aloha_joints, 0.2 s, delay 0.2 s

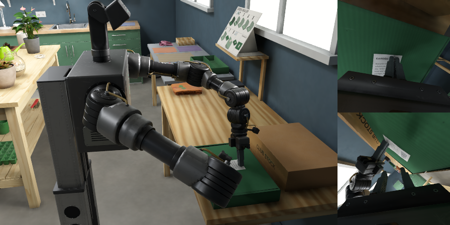R joints 72 39 -123 113 21 -10 5, 489 -43 946, 38 86 -33, -60 -5 -80, 36. L joints 80 8 -99 67 -61 3 -27, 589 15 889, 2 -31 -95, 6 -95 31, 3. Torso joints 800. Base. Camera 194 -1120 1658, 7 91 -41, 100 -9 -2
[1.402, 0.140, -1.728, 1.176, -1.060, 0.055, -0.469, 0.03, 1.260, 0.687, -2.146, 1.964, 0.367, -0.175, 0.085, 0.33, 0.800, 0.000, 0.000, 0.000]

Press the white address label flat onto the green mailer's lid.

[1.397, 0.136, -1.731, 1.167, -1.055, 0.055, -0.474, 0.06, 1.304, 0.818, -2.123, 2.095, 0.275, -0.215, 0.014, 0.46, 0.801, 0.000, 0.000, -0.001]
